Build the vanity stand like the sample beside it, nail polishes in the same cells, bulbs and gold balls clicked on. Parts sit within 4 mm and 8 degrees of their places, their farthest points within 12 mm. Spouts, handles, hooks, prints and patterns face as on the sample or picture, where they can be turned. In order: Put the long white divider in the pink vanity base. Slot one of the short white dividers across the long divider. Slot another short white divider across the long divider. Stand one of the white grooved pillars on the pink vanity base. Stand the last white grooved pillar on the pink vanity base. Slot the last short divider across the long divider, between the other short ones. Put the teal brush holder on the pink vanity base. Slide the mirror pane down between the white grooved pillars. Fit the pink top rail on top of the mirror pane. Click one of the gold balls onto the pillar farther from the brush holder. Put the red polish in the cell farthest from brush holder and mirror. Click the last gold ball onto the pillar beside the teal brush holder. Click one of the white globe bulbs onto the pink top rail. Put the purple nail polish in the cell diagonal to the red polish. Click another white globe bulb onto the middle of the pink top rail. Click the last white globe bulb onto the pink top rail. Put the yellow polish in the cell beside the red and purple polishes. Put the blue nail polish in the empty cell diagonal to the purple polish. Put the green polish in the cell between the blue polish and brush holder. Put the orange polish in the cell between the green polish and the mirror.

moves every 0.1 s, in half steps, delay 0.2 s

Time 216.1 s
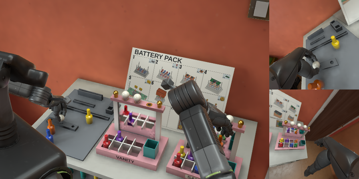C536 R549673428500600499585500553096t515488623i521606624m504606625r487607622l472604602e543653342 L416743533500600500481500402021t515472624i523436625m506436625r490460562l479461556e338663506

L552402485501498502500
L562404482501498502500e553460530
L569408479r500499498l500499499e564456530
L573412480500498500500e570452528
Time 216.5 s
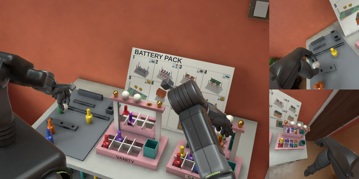C536 R549673428500600499585500553096t515488623i521606624m504606625r487607622l472604602e543653342 L424724531500600500482500402021t515472624i523436626m506436625r490460558l479461553e340660507

L577418478e577452525
L581420477500498500500r499499499l500499499
L584424474
L589426474500498500500
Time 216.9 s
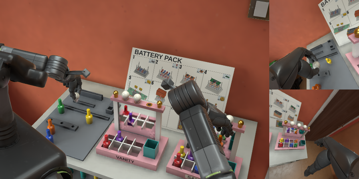C536 R549673428500600499585500553096t515488623i521606624m504606625r487607622l472604602e543653342 L439707527500600500483500401021t515472624i523436626m506436625r490459557l479460552e354650513

L590432474
L594438472e600452495
L596444472
L598450471500498500500
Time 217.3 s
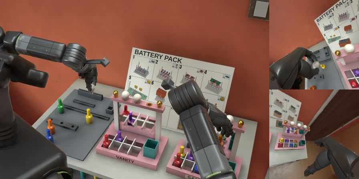C536 R549673428500600499585500553096t515488623i521606624m504606625r487607622l472604602e543653342 L457692522500600500484500401021t515472624i523436626m506436625r490458556l478459551e373641515

L602460470
L604468469501498497500
L604476469501498497500e608480463
L606486470
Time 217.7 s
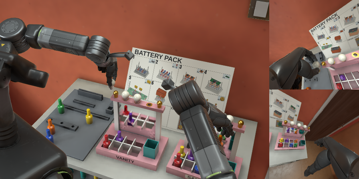C536 R549673428500600499585500553096t515488623i521606624m504606625r487607622l472604602e543653342 L475684516499600500485500401021t515472624i523436626m506436625r490458556l478459551e395634512

L606500470499498498500
L600522470499496498500
L590544474
L565554481502498499500
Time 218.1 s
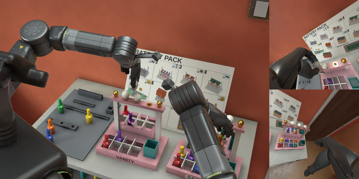C536 R549673428500600499585500553096t515488623i521606624m504606625r487607622l472604602e543652342 L500682509500600499487499401021t515472624i523436626m506436625r490458556l478459551e417632504

L533554490
L508536497e513516495
L498516501
hold
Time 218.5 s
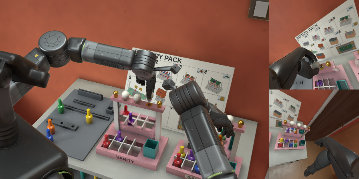C536 R550673428500600499585500553096t515488623i521606624m504606625r487607622l472604602e543652342 L512693506499600500489500401021t515472624i523436626m506436625r490458556l478459551e431639498

hold
hold
hold
hold
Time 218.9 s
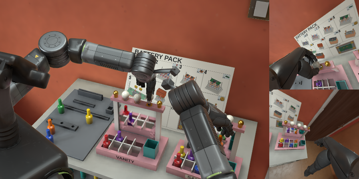C536 R549673428500600500585500553096t515488623i521606624m504606625r487607622l472604602e543653343 L512694506500600500489500401021t515472624i523436626m506436625r490458556l478459551e431639498

L494498500
hold
L494498500
hold
hold
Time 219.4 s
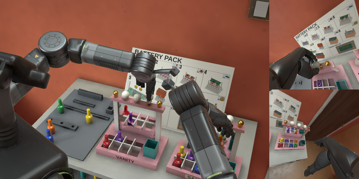C536 R549673428500600499585500553096t515488623i521606624m504606625r487607622l472604602e543653343 L512694506500600500488500401021t515472624i523436626m506436625r490458556l478459551e431639498

L498498501
L498502501
L498506501
L498510501
L497510499
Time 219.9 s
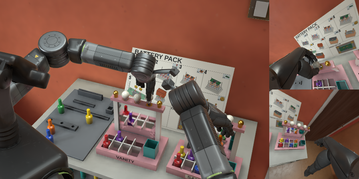C536 R549673428500600499585500553096t515488623i521606624m504606625r487607622l472604602e543653343 L512694506500600500488500401021t515472624i523436626m506436625r490458556l478459551e431640498

L497510499
L497510499
L496510499
L494510500
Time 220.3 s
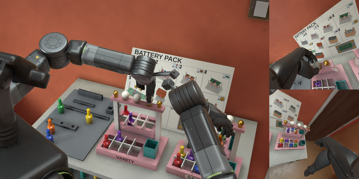C536 R549673428500600499585500553096t515488623i521606624m504606625r487607622l472604602e543653343 L512696506500600500488500401021t515472624i523436626m506436625r490458556l478459551e431641498

L494506502
hold
hold
hold
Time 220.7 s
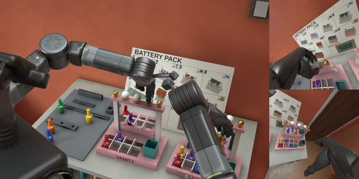C536 R549673428500600500585500553096t515488623i521606624m504606625r487607622l472604602e543653343 L512698506500600501488501401021t515472624i523436626m506436625r490458556l478459551e431642499

L496510499t502470489i498516494m499514495r500499500
L497518497t504460482i497522491m499519492l500499500
L497524497t504460481m499519491
L496532495t505459480m499519491
L497538497t506459480m499521490
L497542497
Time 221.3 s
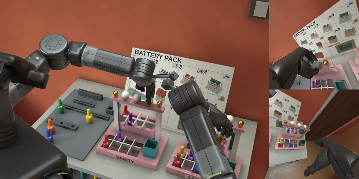C536 R549673427500600500585500553096t515488623i521606624m504606625r487607622l472604602e543653343 L512698506501600501489501401019t514471624i524437625m506437625r490457556l478458551e431642499

L495544498
hold
hold
hold
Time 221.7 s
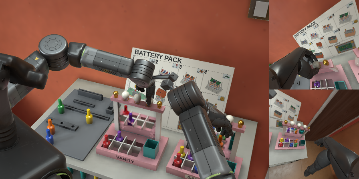C536 R549673427500600500585500553096t515488623i521606624m504606625r487607622l472604602e543653343 L512699506502600502489502401019t515471624i524437625m506437625r490457556l478458551e431643499

L496528501
L497514503e502498499
L498502505
L498494505
L496492501
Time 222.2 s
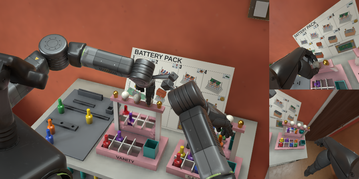C536 R549673427500600500585500553096t515488623i521606624m504606625r487607622l472604602e543653343 L511698506501600501489501401019t515471624i524437625m506437625r490457556l478458551e431642499

hold
hold
Lt502478493i498511497m499511496
Lt500501500i500501500m500501500
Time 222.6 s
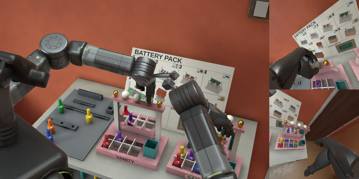C536 R550673428500600499585501553096t515488623i521606624m504606625r487607622l472604602e543653342 L512698506500600500488500401019t515471624i524437625m506437626r490457556l478458551e431641499

Li500499500m500499500
Lt500501500i500499500m500498500
Lt500500499i500498499m500498499
Lt500502499i500497499m500498499
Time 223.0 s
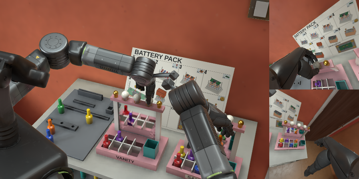C536 R549673428500600500585500553096t515488623i521606624m504606625r487607622l472604602e543653342 L512698506500600500488500401023t515474624i524436626m506436626r490457556l478458551e431641499

Lt500507500i500492500m500492500r500501502l501502502
Lt500509500i500490500m500490500r500503504l500501503
Lt500507501r500502506l501502505
Lt500503501i499497500r500501504l500500504
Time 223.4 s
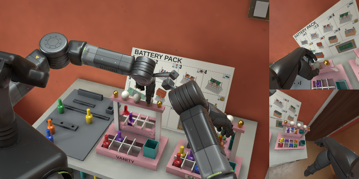C536 R549673428500600500585500553096t515488623i521606624m504606625r487607622l472604602e543653342 L512697506500600500488500401026t515475623i524433625m506433625r490457556l478458551e431641499

Ll500500502
Lr500500502l500500502
L496488501r500500502
L496468501r500500502
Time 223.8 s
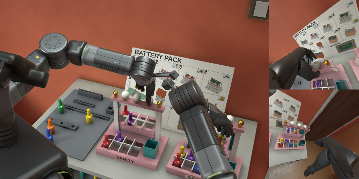C536 R549673428500600499585500553096t515488623i521606624m504606625r487607622l472604602e543653342 L512697506500600500488500401043t515482625i524425625m506424625r490460562l478460557e431641499

L485456505500498500500t500494500i500504500m500505500r500500502l501501502
L469458513500496500500r500500502
L442468527500492500500t500494500i500504500m500505500
L414480540500492500500t500496500i500504500m500504500e429480539
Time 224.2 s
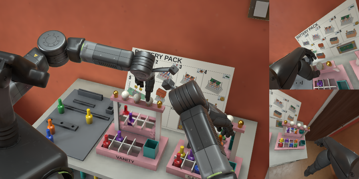C536 R549673428500600500585500553096t515488623i521606624m504606625r487607622l472604602e543653342 L510692507500600500489500401038t515480625i523427625m506427625r490460565l478461559e430639499

L396492548500492500500t501496499i500501500m500502500e412484545
L389498551500492500500t501486496i500506499m500506498r500500498l500499498e399492545
L390506548498492501500t500498500i500501500m500501500r501500500l500499500e402502540
L394512547498494501500t500493499i500503500m500504499r500500499l500500499e402512535
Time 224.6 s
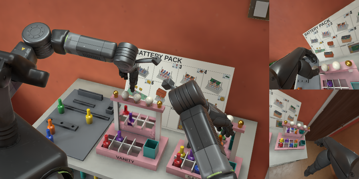C536 R549673428500600500585500553096t515488623i521606624m504606625r487607622l472604602e543652342 L493688515500600501495501400027t515473624i523430625m506431625r490460566l479461560e416635506

L396526548500494500500t499507502i500499501m500498501r500500501l500501501e404514528
L398542548500494500500
L405556543500494500500t500506501m500498501
L412568540500494500500
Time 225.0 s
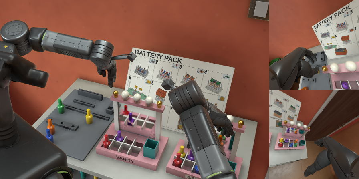C536 R549673428500600500585500553096t515488623i521606624m504606625r487607622l472604602e543653342 L472693525500600500499500400022t515470624i524433625m506433625r490460566l478461559e396637513

L421580535501494502500
L431588532501494502500
L443596525500494500500e462544505
L454602519500494500500e470540505
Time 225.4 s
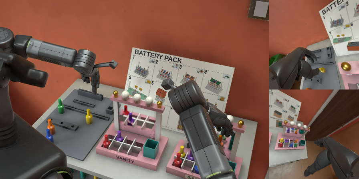C536 R549673428500600499585500553096t515488623i521606624m504606625r487607622l472604602e543653342 L455707533500600500503500400027t515474625i524432626m506432625r490460566l478461559e379645517

L466594512500496500500e484534504
L479572508
L491546503
L496520499
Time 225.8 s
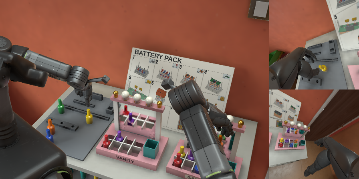C536 R549673428500600499585500553096t515488623i521606624m504606625r487607622l472604602e543652342 L447725537500600500506500400027t515474625i524432626m506432625r490460566l478461559e373653518

hold
hold
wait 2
L499498498
L501496497
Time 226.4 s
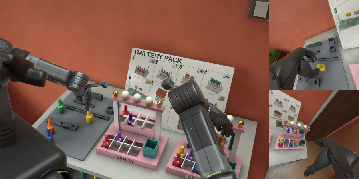C536 R549673428500600499585500553096t515488623i521606624m504606625r487607622l472604602e543652342 L446731537500600500507500400027t515474625i524432626m506432625r490460566l478461559e373656518

hold
hold
hold
L497516499
L497534499
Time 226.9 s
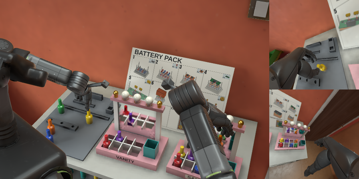C536 R549673428500600499585500553096t515488623i521606624m504606625r487607622l472604602e543652342 L447731537500600500507500400027t515474625i524432626m506432625r490460566l478461559e374656518

L499544498
L499540498
L499526498
hold
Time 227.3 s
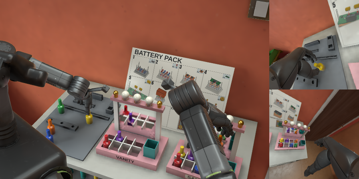C536 R549673428500600499585500553096t515488623i521606624m504606625r487607622l472604602e543652342 L447737537500600500507500400027t515474625i524432626m506432625r490460566l478461559e375658518

hold
Lt500496500i500504500m500503500
Lt500494500i500506500m500505500
Lt500494500i500506500m500505500
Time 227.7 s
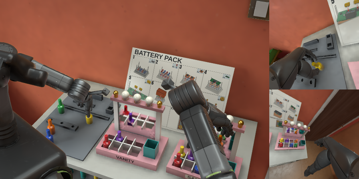C536 R549673428500600499585500553096t515488623i521606624m504606625r487607622l472604602e543652342 L447740537500600500507500400026t515474625i524432626m506432625r490460566l478461559e376660518

Lt500495500i500506500m500505500
Lt500495500i500506500m500505500
Lt500495500i500506500m500505500
Lt500495500i500507500m500505500
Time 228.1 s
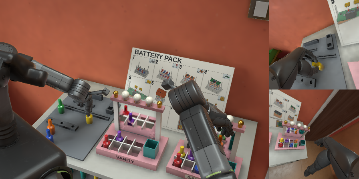C536 R549673428500600499585500553096t515488623i521606624m504606625r487607622l472604602e543652342 L447740537500600500507500400013t515467625i524440626m506439626r490460566l478461559e376660518

Lt500500499i500501499
Lt501493498i499504498m500502499
Lt501488496i499505497m500503497r500500497l501499498
L497494499t501486496i499506498m500504497
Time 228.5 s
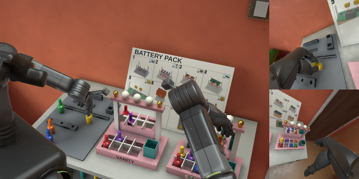C536 R549673428500600499585500553096t515488623i521606624m504606625r487607622l472604602e543652342 L447740537500600500507500400009t515467625i524443626m506443626r490460566l478461559e376660518

L497480497500498500500r500500497l501499497
L497462491i498507498r500500497e496478499
L489456464500492500500r500500497l500500498
L484460433500486500500t501491497i498506498r500500497l500500498
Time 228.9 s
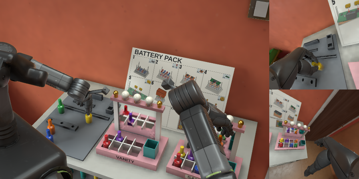C536 R549673428500600499585500553096t515488623i521606624m504606625r487607622l472604602e543652342 L446738537500600500508500400006t515464624i524443626m506442625r490460563l479460557e375660518

L492470407500482500500i499506498r500500497l500500498
L507482395500480500500t502489497l500499498
L532488395500480500500t502487496i499507498m500505498r500499497l500499498e589500500
L558484407500480500500t502486495i498507497m499506497l500499498e612498493
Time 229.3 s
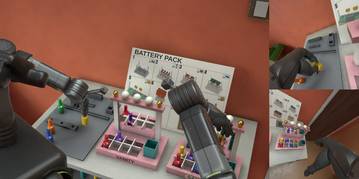C536 R549673428500600499585500553096t515488623i521606624m504606625r487607622l472604602e543653342 L445731523500600500517500401007t515465624i524444626m506442625r490460559l479460554e376657518

L583476429500480500500i498508497l500499498e620496486
L596472453498482501500r499499499e617496477
L594474477498482501500t502487496m500506498e602488471
L583484493498484501500e588478468
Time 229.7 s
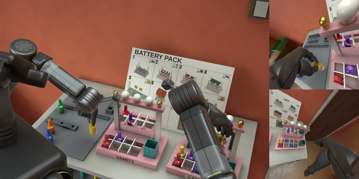C536 R549673428500600499585500553096t515488623i521606624m504606625r487607622l472604602e543653342 L457728506500600501531501405006t515464624i524444626m506442625r490459557l478459552e396656517

L554506502500488500500r500498499e561490476
L525522504
L503520503
L498508501
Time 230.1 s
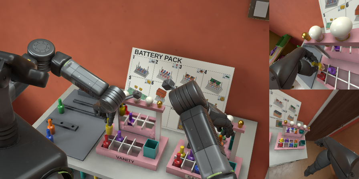C536 R550673428500600499585500553096t515488623i521606624m504606625r487607622l472604602e543653342 L472727505499600500540500408006t515464624i524444626m506442625r490457556l478458551e414654511

hold
hold
hold
L499512498504500499500
